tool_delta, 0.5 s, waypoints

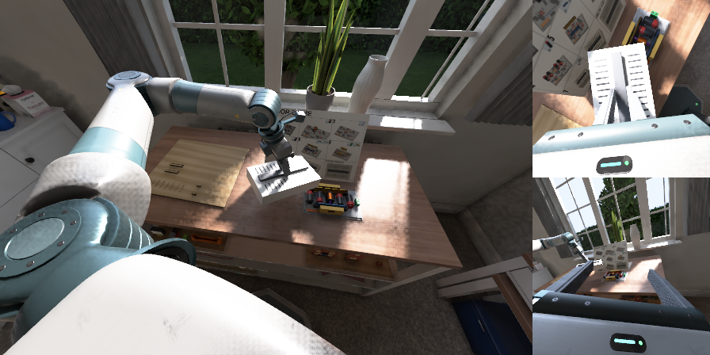R 499 337 -99, -17 7 98, 91 38 13, 128. L 66 468 434, 27 96 11, 42 -1 -91, 25. Base. Head 30 50. Camera 651, 0 76 65, 100 0 0

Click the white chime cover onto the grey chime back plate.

R500501499500500500500 L657607615479512562475 B500500500 E500500
